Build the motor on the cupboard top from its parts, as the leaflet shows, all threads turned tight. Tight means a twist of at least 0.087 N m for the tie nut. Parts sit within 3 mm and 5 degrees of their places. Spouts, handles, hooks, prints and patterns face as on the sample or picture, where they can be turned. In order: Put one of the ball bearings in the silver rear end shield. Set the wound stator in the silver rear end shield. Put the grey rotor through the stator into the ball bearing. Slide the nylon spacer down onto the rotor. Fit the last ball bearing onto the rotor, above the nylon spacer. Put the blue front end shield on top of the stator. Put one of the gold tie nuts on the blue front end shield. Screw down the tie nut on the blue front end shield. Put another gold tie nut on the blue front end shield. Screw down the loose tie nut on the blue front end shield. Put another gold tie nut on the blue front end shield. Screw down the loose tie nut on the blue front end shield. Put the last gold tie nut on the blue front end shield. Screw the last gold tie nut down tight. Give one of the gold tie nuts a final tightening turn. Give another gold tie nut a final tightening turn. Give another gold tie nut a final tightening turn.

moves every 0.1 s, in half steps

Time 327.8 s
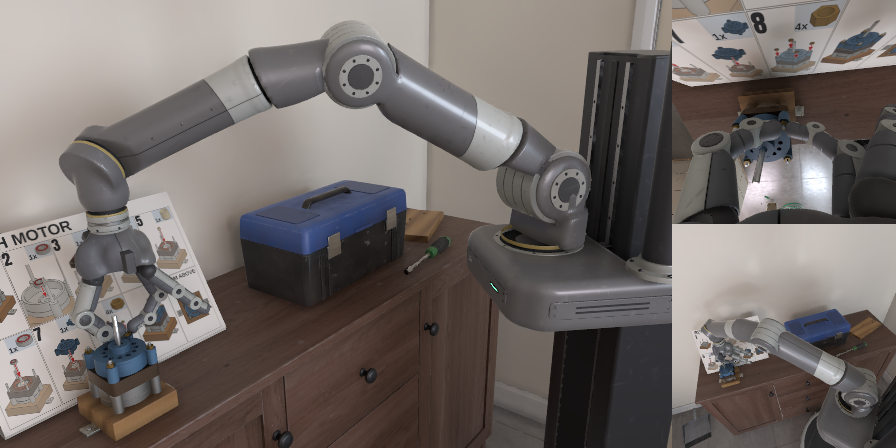C518 R412609457500600500572500569002t500485659i530624658m500511661r470622659e506509461

R500500502500532500500t500502498m500497498
R500502500500592500500t500505496i500497503m500493495r500499501
R500502500500608500500t500507495i500493506m500489493r500495504
R500500500500608500500t500503498i500497503m500494497r500498502
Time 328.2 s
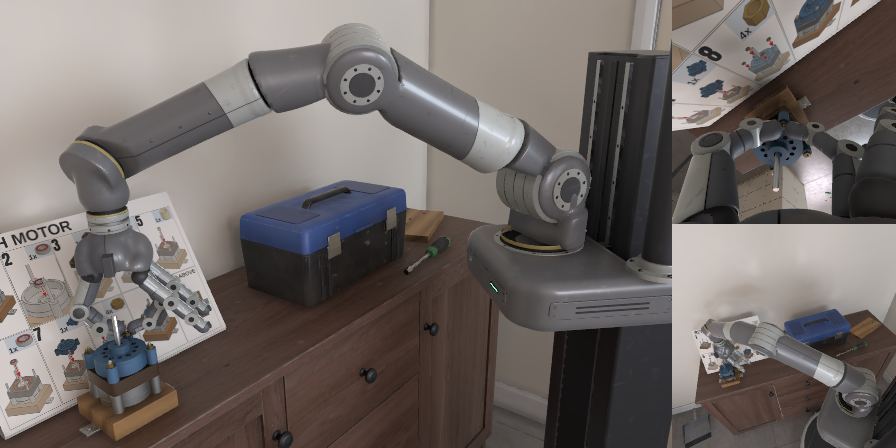C518 R412609457500600500599500511002t500486659i530620661m500511661r470619662e506511457

R500500500500608500500t500500501i500503497m500500501r500502498
R500500500500558500500t500498500m500501500
R500500500500468500500t500497500m500503500
R500500502500410500500r500501499
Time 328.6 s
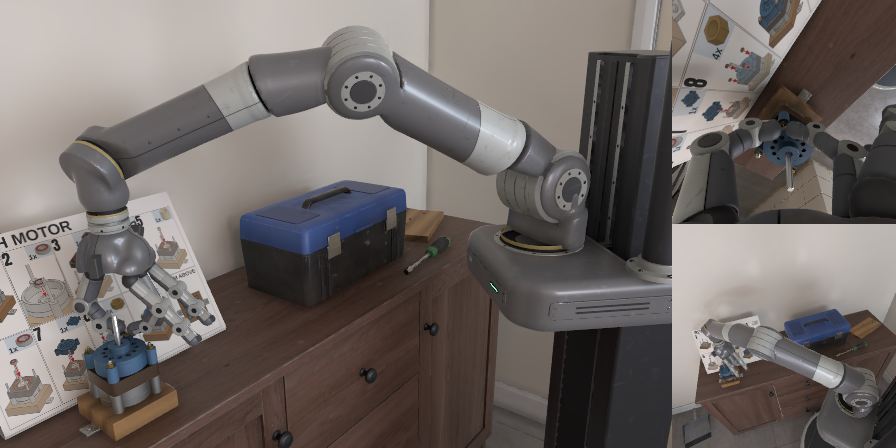C518 R412609457500600500600500497006t500484659i530624657m500513661r470622659e507512454

R500500502500392500500t500499500
R500500500500392500500t500506499m500494499r500502498
R500498500500392500500
R500500500500442500500t500506499m500494499r500502498
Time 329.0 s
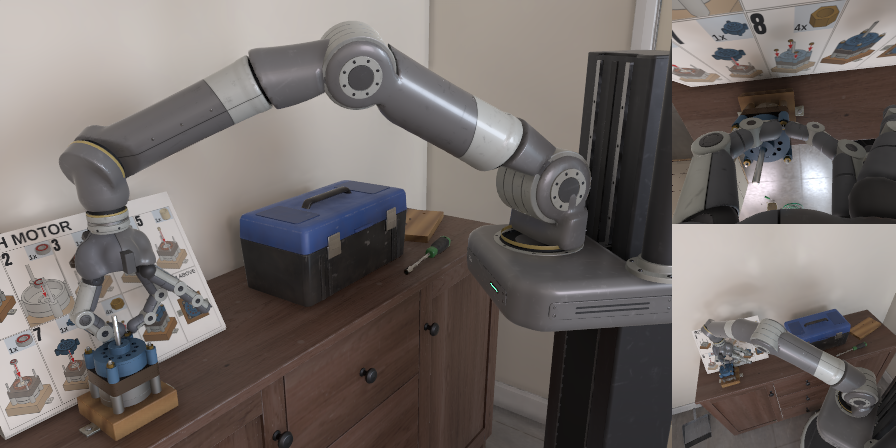C518 R412609457500600500572500569002t500485659i530625657m500511661r470624658e506509460

R500502500500532500500t500502498i500499501m500497498
R502502500500592500500t500504496i500494505m500493495r500495505
R502502498500608500500t500507494i500493506m500488492r500493506e502508478
R500500498500608500500t500504498i500498502m500494497r500497502
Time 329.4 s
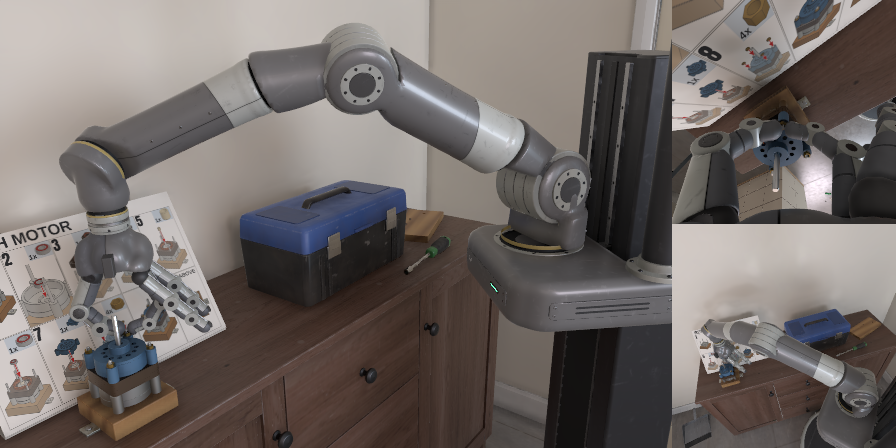C518 R412609457500600500599500511002t500485658i530619661m500511661r470619662e506511457

R500500500500608500500t500500501i500504496m500500501r500502498
R500500500500582500500t500499501m500502501r500508493
R500500500500538500500t500497500m500503500
Rm500503500
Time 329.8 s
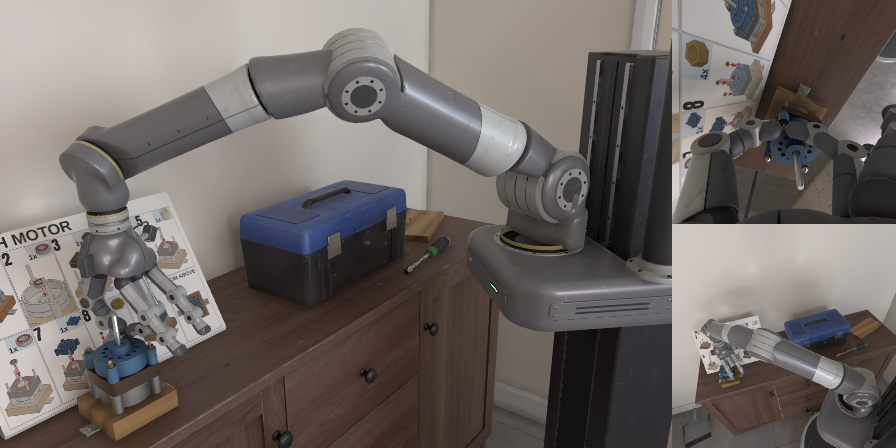C518 R412609457500600500593500463006t500484659i530624657m500513661r470621660e507513452

Rt500499500r500502498
Ri500501500r500503497
R500500500500474500500t500501499m500500499
R500500500500430500500r500503497
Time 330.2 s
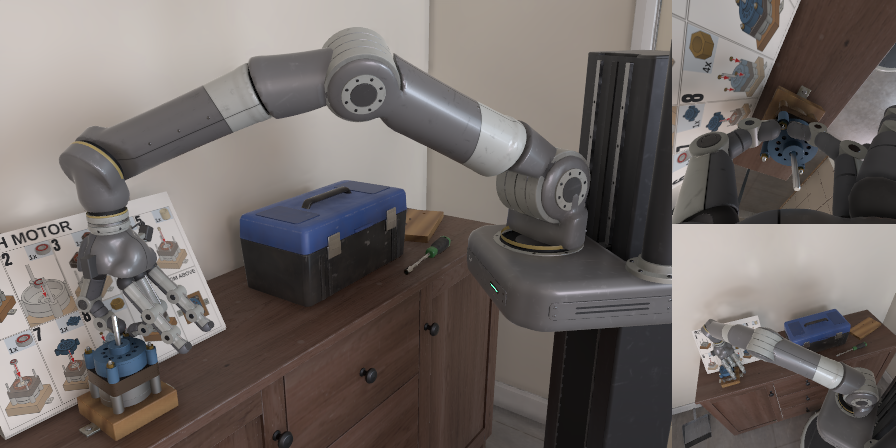C518 R412609457500600500598500478007t500483659i530626656m500514661r470620661e507512453

R500500502500402500500
R500500502500394500500
R500498500498392500500t500505500m500495500r500505495
R500498500498392500500r500506495
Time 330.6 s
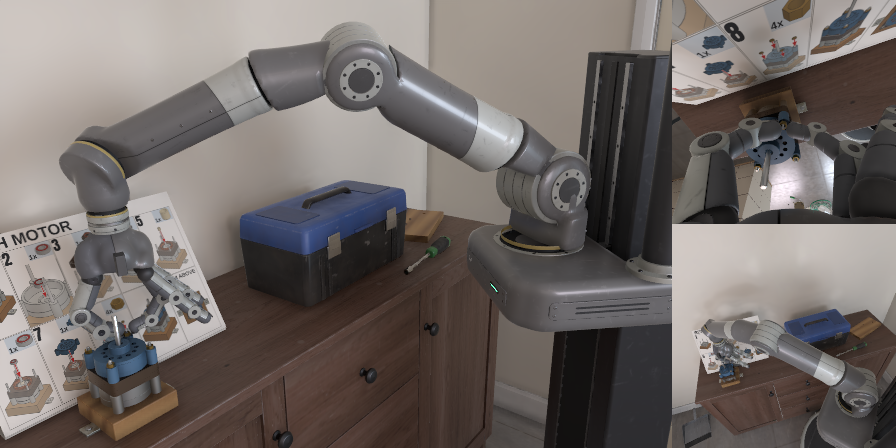C518 R412609457500600500582500557003t500485659i530625657m500512660r470619662e506510459

R500500502500442500500t500500499m500495500
R500500500500532500500t500502498m500497498
R500502498500592500500t500504497i500497503m500494496r500499500
R500502498500608500500t500507496i500493506m500490493r500494505
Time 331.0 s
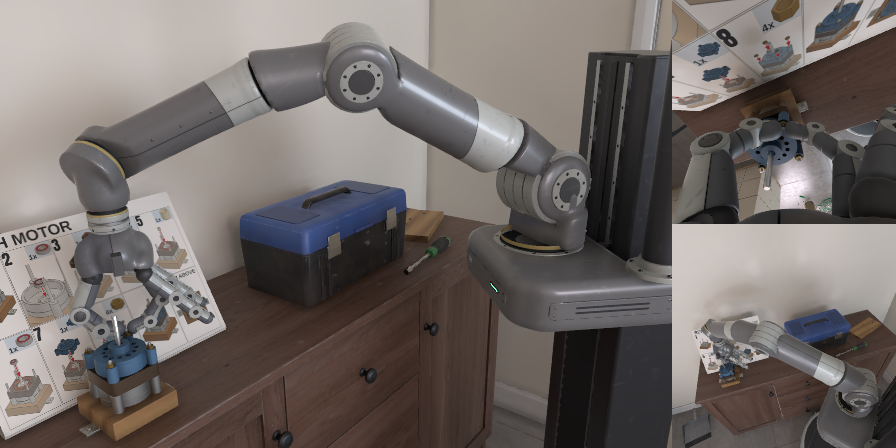C518 R412609457500600500595500531003t500485658i530623658m500511661r470621661e506510458

R500500500500608500500t500503498i500497503m500495497r500498502
R500500500500606500500t500499500i500503497m500500501r500505496
Rt500498500m500501500
R500500500500470500500t500497500m500502500
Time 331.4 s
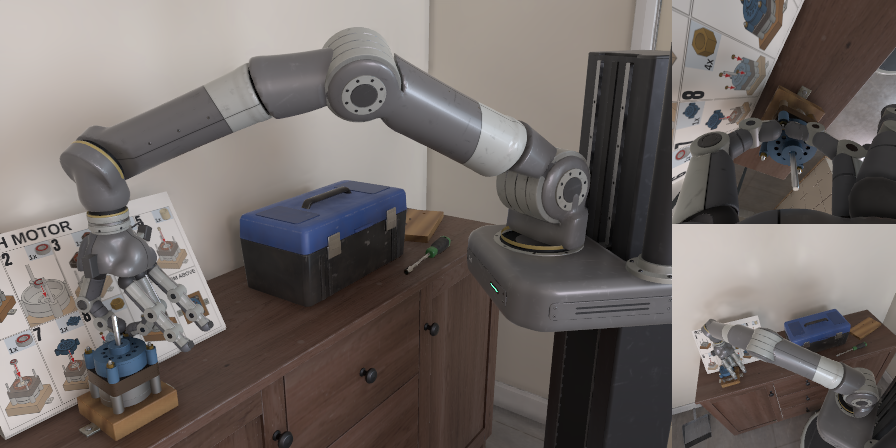C518 R412609457500600500598500478004t500484658i530624658m500512661r470621660e507512453

R500500502500408500500t500499500
R500500502500392500500m500502500r500502498e494486536
R500500500500392500500t500506499m500494499r500503497
R498498500500392500500m500494499
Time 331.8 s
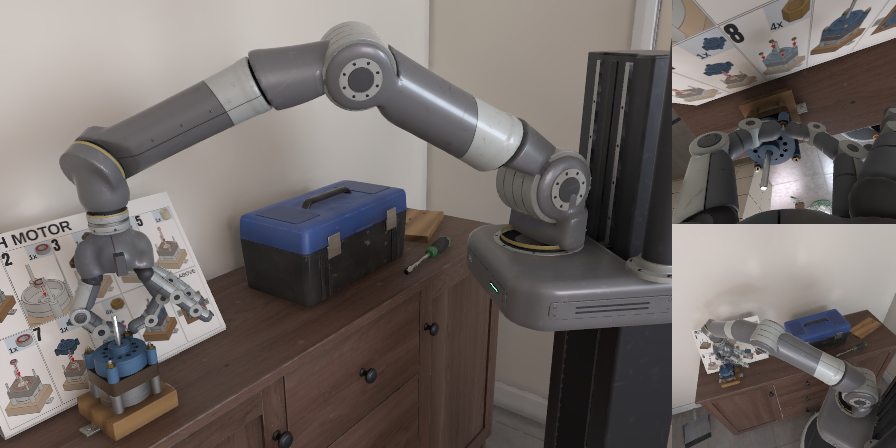C518 R412609457500600500582500557003t500485658i530625657m500512661r470622660e506510459

R500500500500442500500t500502500r500503497
R502500500500532500500t500502498i500498502m500496497r500502498
R502502500500590500500t500505496i500493506m500491494r500499501
R500502498500608500500t500507495i500493506m500488492r500495504
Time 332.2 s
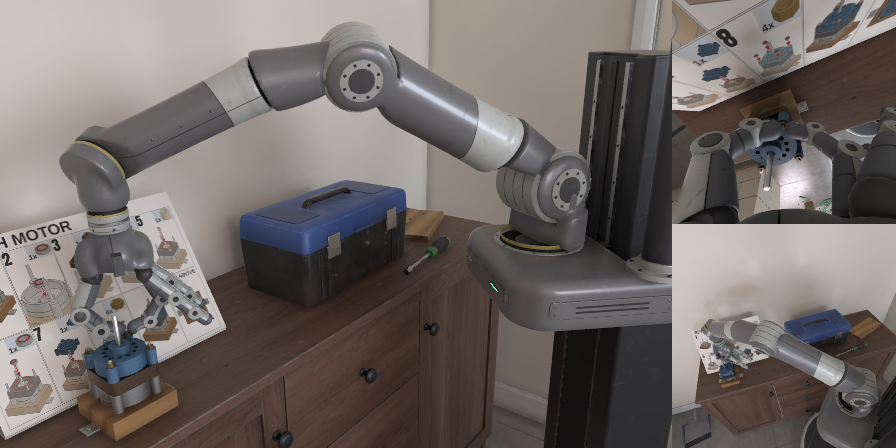C518 R412609457500600500595500531002t500485658i530621660m500511661r470620661e506510458

R500500498500608500500t500504498i500498501m500494497r500498501
R500500498500608500500t500500501i500505496m500500501r500502498
R500500500500558500500t500498501m500502501r500503498
R500500500500468500500t500497500m500503500r500500501
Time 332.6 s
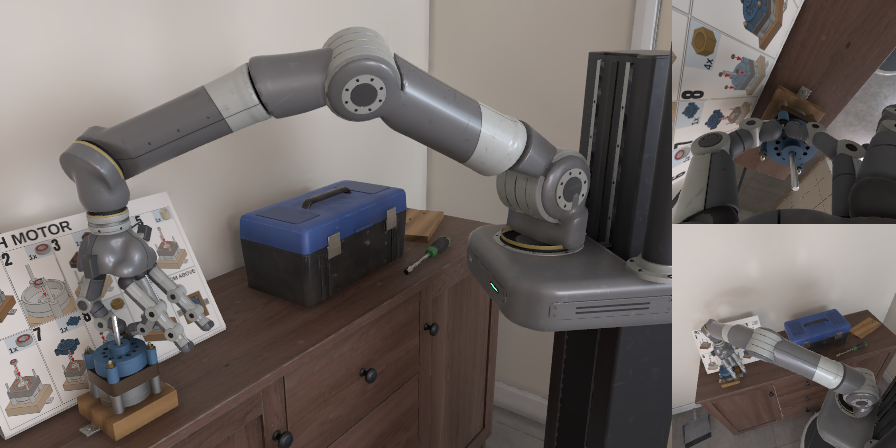C518 R412609457500600500598500479004t500485659i530625657m500512661r470620661e507512453

R500500502500410500500r500499501
R500500502500392500500t500499500m500502500r500502499
R498500500500392500500t500506499m500494499r500506495
R498498500500392500500
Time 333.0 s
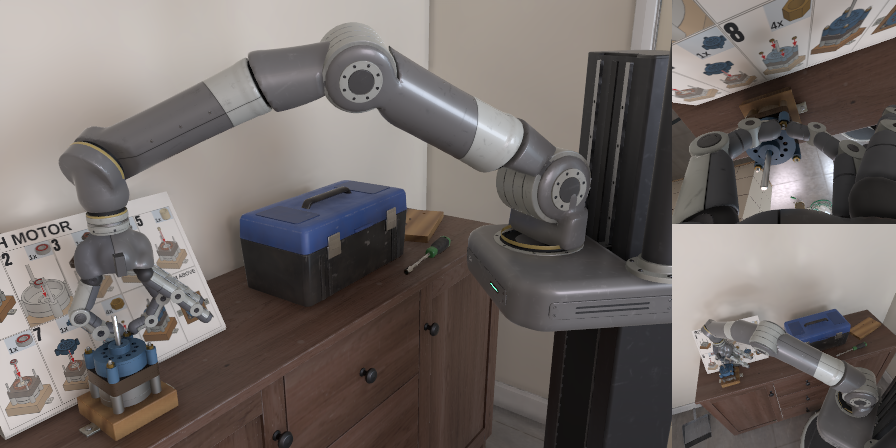C518 R412610457500600500582500557004t500485658i530625657m500512661r470622659e506510458

R500498502500442500500t500506499m500497499
R502500500500532500500t500501499m500497498r500501499
R502502500500590500500t500504496i500497502m500493495r500498502e502504482
R502502500500608500500t500506495i500493506m500489493r500493506
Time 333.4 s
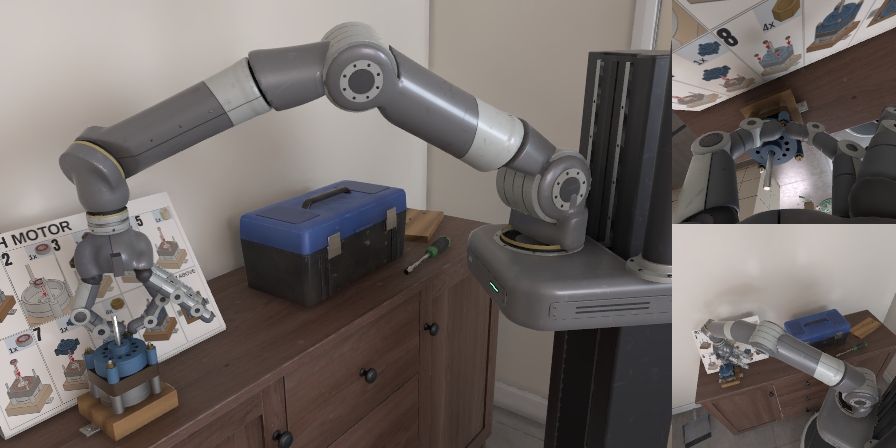C518 R412609457500600500595500532002t500485659i530622659m500511661r470623658e506510458

R500502500500610500500t500504498i500498502m500494497r500497503
R500500500500608500500t500500501i500503498m500500501r500502498
R500500500500556500500t500499501i500504496m500502501
R500502500500468500500t500497500m500503500
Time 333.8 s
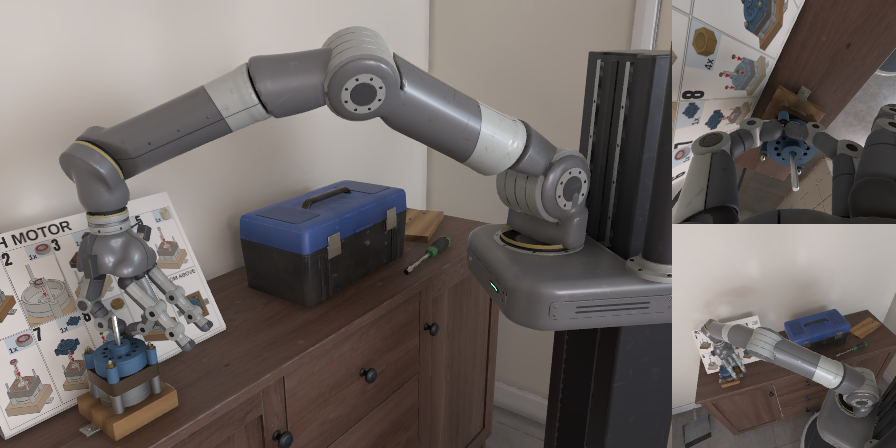C518 R412609457500600500598500479004t500485659i530622660m500512661r470623658e507512453

R500500502500410500500t500498500m500503500
R500500502500392500500
R500500500500392500500t500506499m500494499r500501499
R500498500500392500500
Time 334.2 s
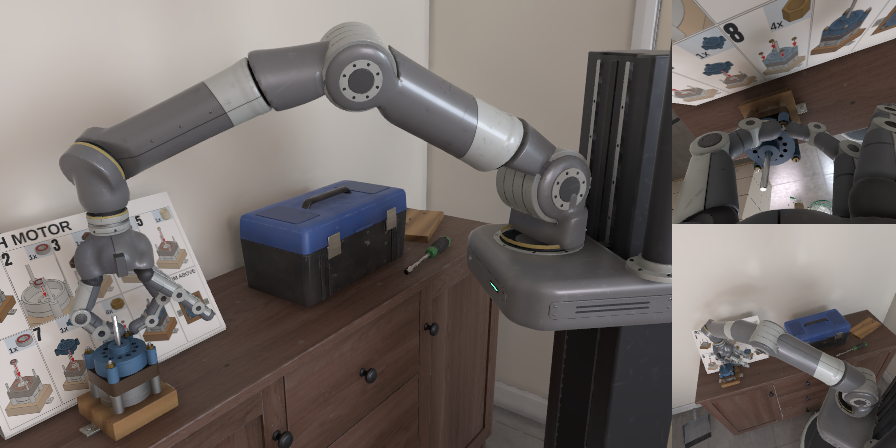C518 R412610457500600500582500557003t500485659i530620661m500512661r470624657e506510459

R500498500500442500500t500501499m500494499
R500502500500532500500t500502498m500497498r500499501
R500502500500592500500t500504496i500502498m500494495r500494505
R500502498500608500500t500505496i500499501r500493506
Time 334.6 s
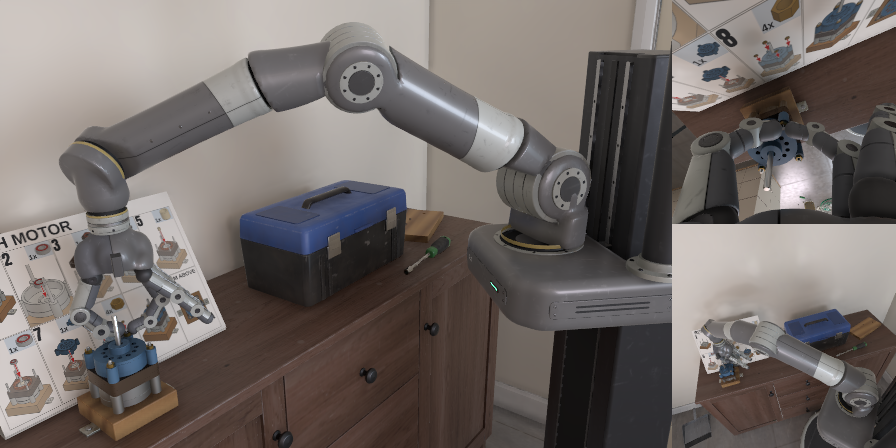C518 R412610457500600500595500531003t500485658i530619662m500511660r470621660e506510458

R500500500500608500500t500502498m500496498r500498502
R500500500500608500500t500500501i500502498m500499501r500504496e504510478
R500500500500582500500t500498501i500502498m500501501
R500500500500538500500t500497501m500502501
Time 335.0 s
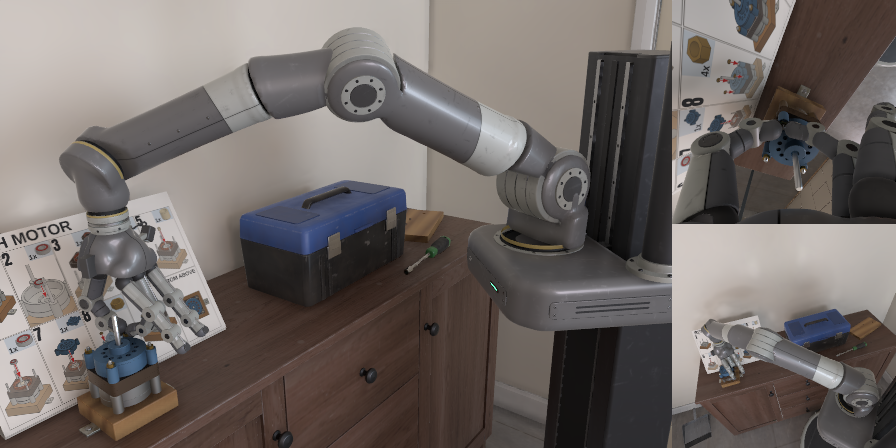C518 R412610457500600500593500464004t500485659i530616664m500512661r470623658e507512453

Rm500502500
Rt500499500
Ri500505496m500502500
R500500500500474500500t500501499i500506495m500501499
R500500500500430500500m500500499
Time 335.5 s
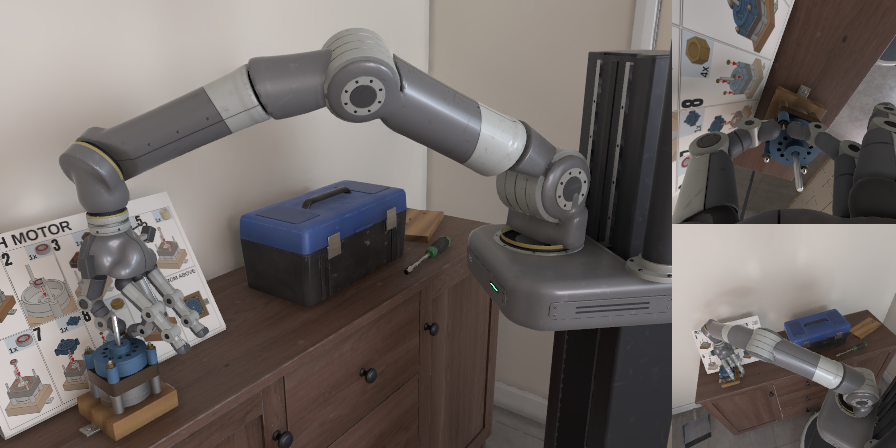C518 R412610457500600500596500471008t500483659i530619662m500514661r470624657e507512453

R500498502500402500500i500505495
R500498502500392500500
R500500502500392500500t500505500i500505495m500495500
R500500500498392500500
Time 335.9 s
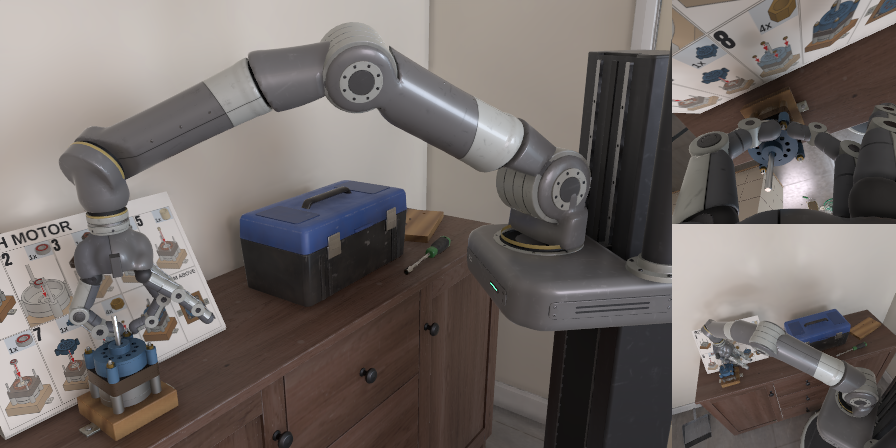C518 R412610457500600501588500548005t500485658i530619662m500513660r470624657e506510459

R500498500498442500500t500502500m500495500
R502500500500532500500t500501498m500497498
R502502500500592500500t500504496i500503497m500493495r500498502
R500502498500608500500t500507495i500499501m500490493r500495504
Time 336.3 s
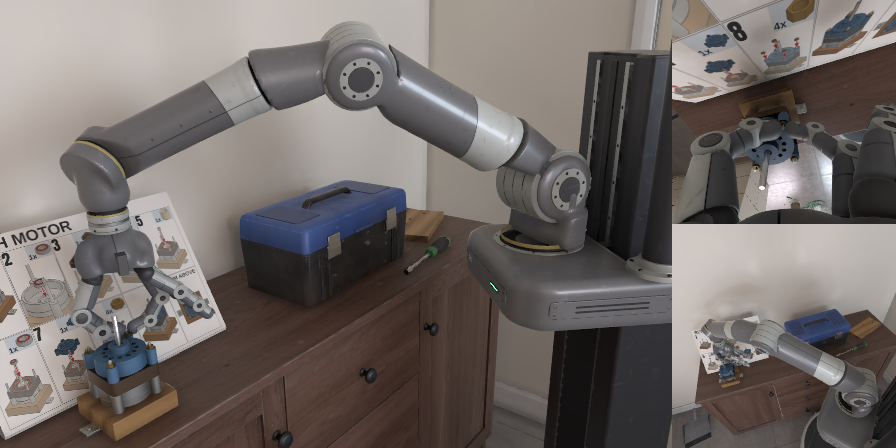C518 R412610457500600500591500541003t500485659i530619662m500511661r470624657e506510458

R500500500500608500500t500504498m500495497r500498502
R500500500500608500500t500500501i500502498m500500501r500502498
R500500500500558500500t500498501i500502498m500502501
R500500500500468500500t500497501m500503501
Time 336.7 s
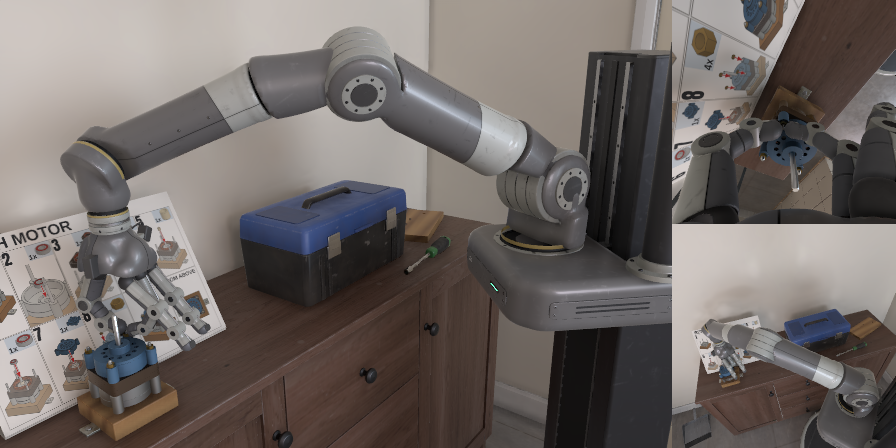C518 R412610457500600500597500474003t500485659i530616664m500511661r470623657e507512453

R500500502500408500500m500502500
R500498502500392500500m500502500e494488536
R500498500500392500500t500507499i500510492m500493499
R498498500500392500500m500494499
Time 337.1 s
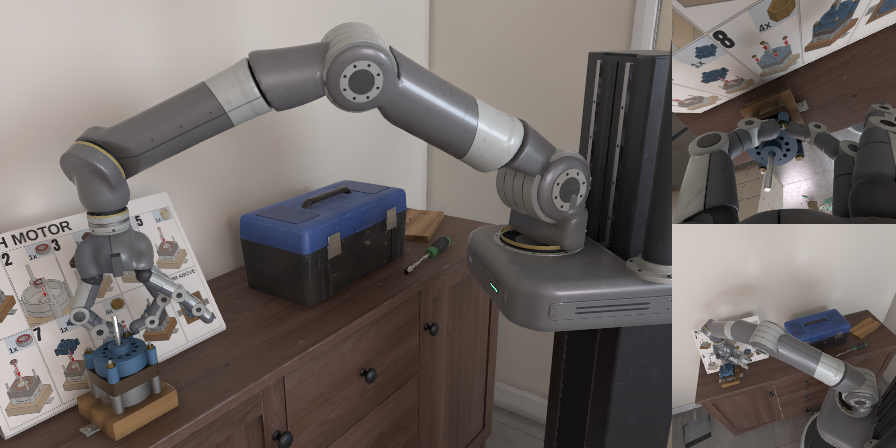C518 R412609457500600500588500548005t500484659i530616664m500513661r470624656e506510459

R500500500500442500500m500494499
R502502500500532500500t500502497i500504496m500496497r500500501
R502502500500592500500t500504496i500499500m500491494r500498502
R502502500500608500500t500507494i500495504m500487491r500493506
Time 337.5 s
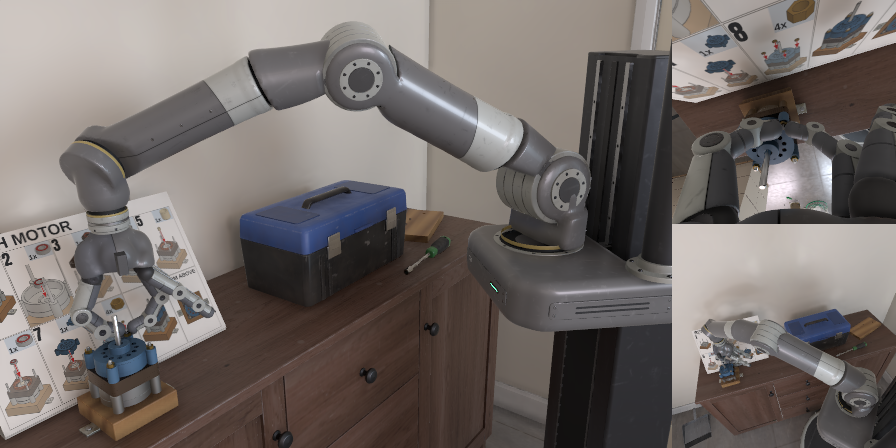C518 R412609457500600500591500541003t500485659i530620661m500511661r470625657e506510458

R500502500500608500500t500504498i500500501m500494497r500497502
R500500500500608500500t500500501i500505496m500500501r500503497
R500500500500558500500t500499501m500502501
R500502500500468500500t500497500m500503500
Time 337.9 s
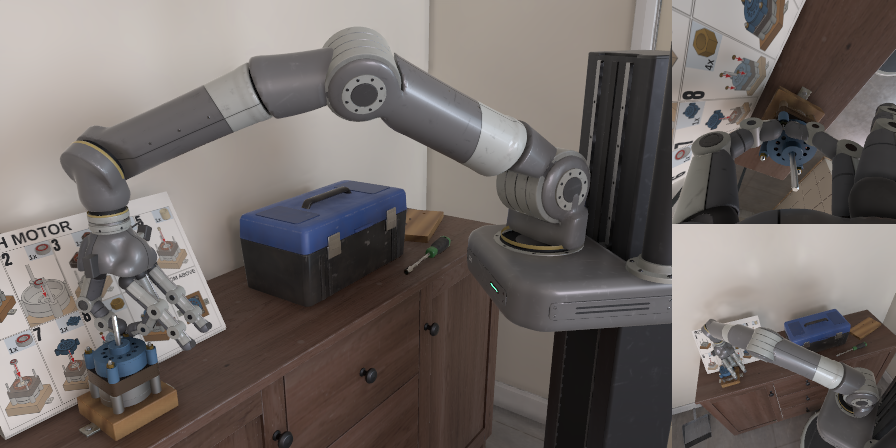C518 R412609457500600500597500474003t500485660i530620661m500511662r470623657e507512453

R500502502500410500500t500497500m500504500
R500500502500394500500
R500498500500392500500t500507499i500503497m500493499e494488536
R498498500500392500500t500507499m500493499
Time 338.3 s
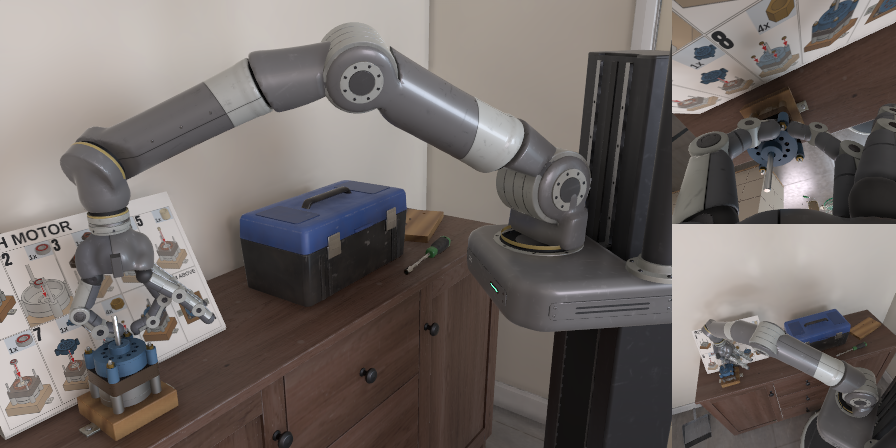C518 R412610457500600500588500548006t500484659i530622660m500514661r470625656e506510459

R500500500500442500500t500501499i500503497m500493499
R502502500500530500500t500503497i500503497m500496497r500500501
R502502498500590500500t500505496i500500499m500493495r500497503
R500502498500608500500t500506496i500497502r500493506
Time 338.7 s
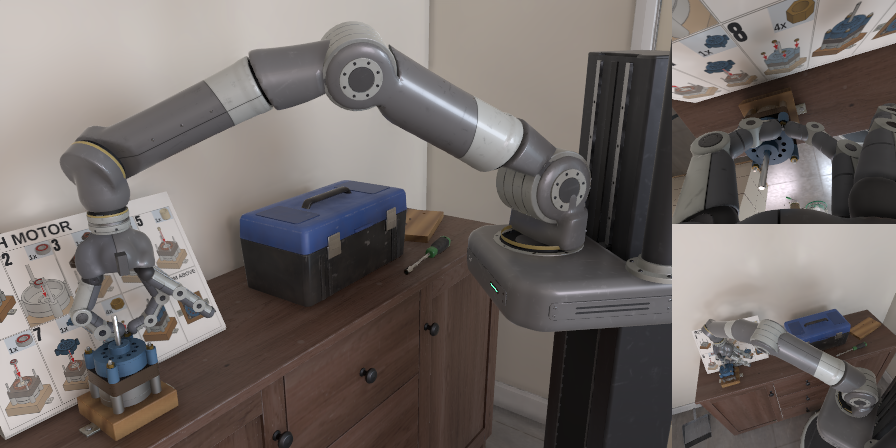C518 R412610457500600500591500542003t500485659i530620661m500511661r470625656e506510459

R500500498500610500500t500503499i500500501m500496498r500496503
R500500498500608500500t500499501i500504496m500499501r500506495
R500500498500558500500t500498500m500501500
R500502500500468500500t500496500i500502498m500502500
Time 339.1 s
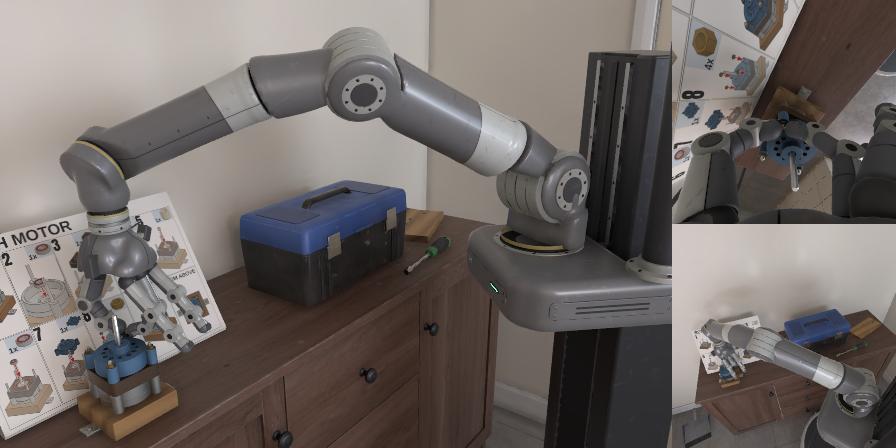C518 R412609457500600500597500474004t500484659i530619661m500512662r470621660e507512453

R500502504500410500500t500497500i500502499r500503497
R500500504500392500500t500499500r500502498
R500498500500392500500t500507499i500504497m500498499r500501499
R498498500500392500500
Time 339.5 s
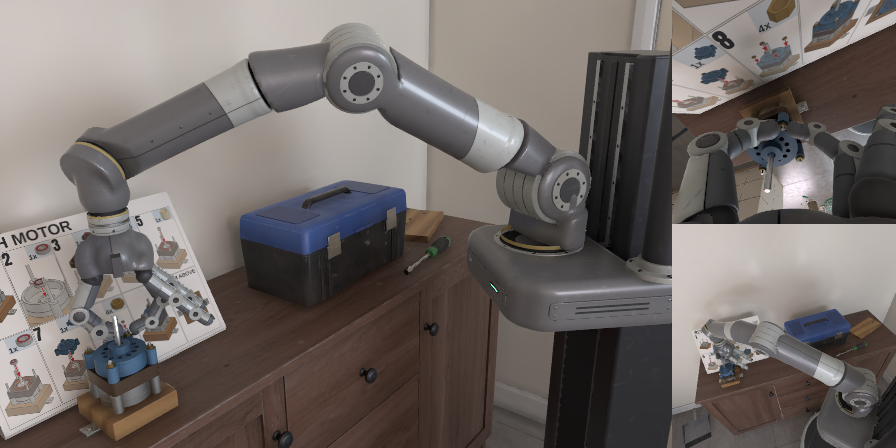C518 R412610457500600500588500548007t500483659i530622659m500513661r470622659e506510459

R500500500500442500500
R502502502500532500500t500501498m500497498
R502502500500592500500t500504496i500499501m500492495r500499500e502504484
R502502500500610500500t500507495i500494505m500488493r500495504
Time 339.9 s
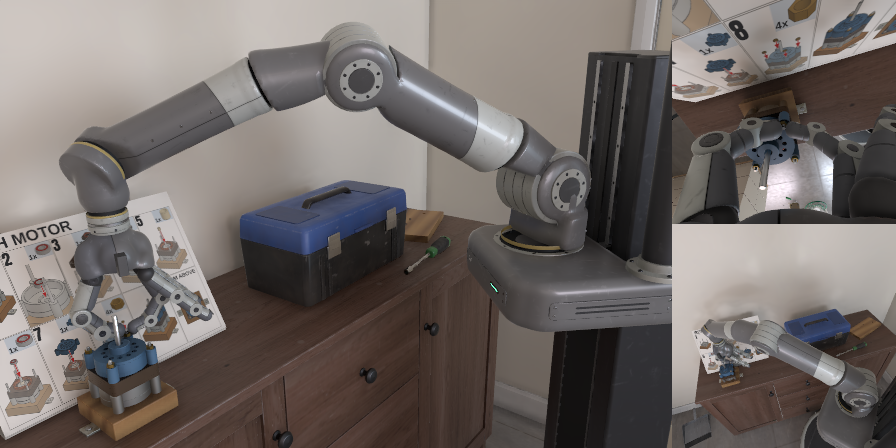C518 R412610457500600500591500542003t500486659i530623659m500512660r470621660e506510459

R502500502500610500500t500503498i500497502m500494497r500499501
R502500500500608500500t500500501i500502498m500501501r500505496
R500500500500582500500t500498501m500502501
R500500500500538500500i500502499m500503500
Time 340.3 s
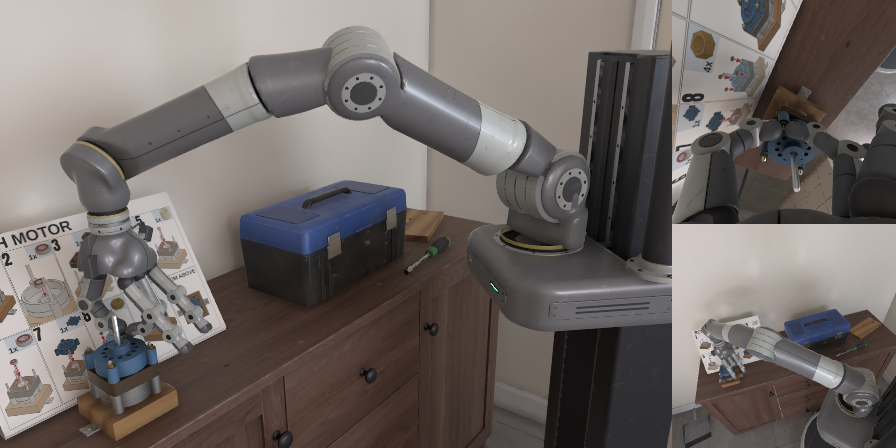C518 R412610457500600500594500467004t500485659i530622659m500512661r470621660e507512453

Rm500502500
R500500500i500500501
Ri500501499
R500500500500480500500t500500499r500501499e500502496
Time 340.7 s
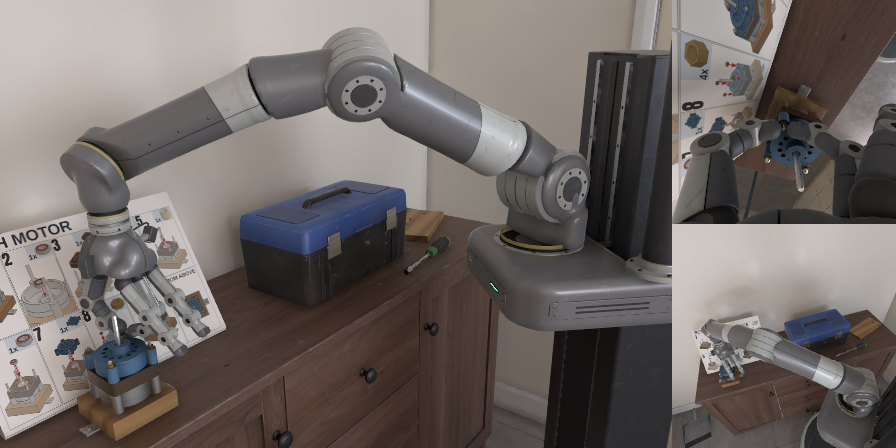C518 R412610457500600500593500463007t500484659i530622659m500514661r470622659e507512453

R500500502500448500500i500502498e500502498
R500500500500426500500r500502499
R500498500500418500500
R500498502500418500500r500502498
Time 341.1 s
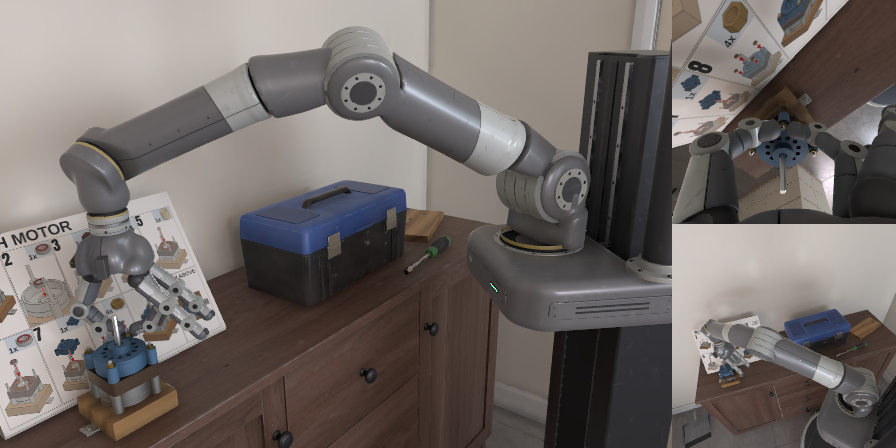C518 R412610457500600500599500513007t500484658i530624658m500514661r470623659e507512454

R500500500500420500500m500500499
R500500500500420500500
R500500500500418500500i500501499
R500498502500438500500
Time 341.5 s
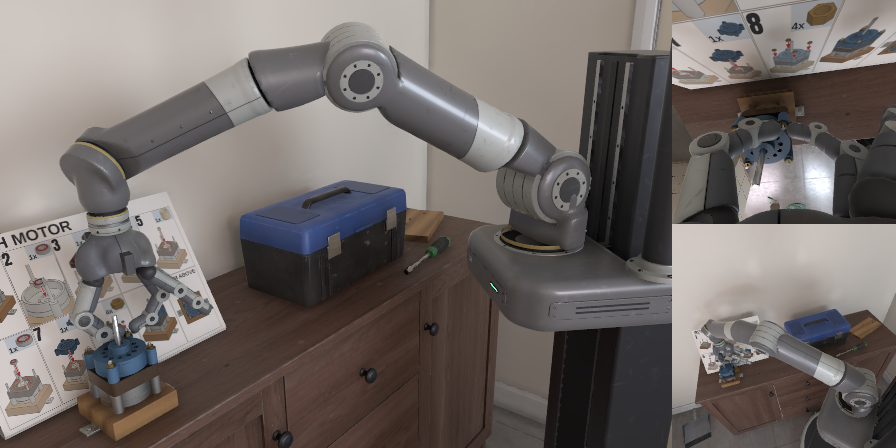C518 R412610457500600500572500570007t500484658i530624657m500514660r470624657e506510459

R500500500500472500500
R500500500
hold
Rt500505499m500495500
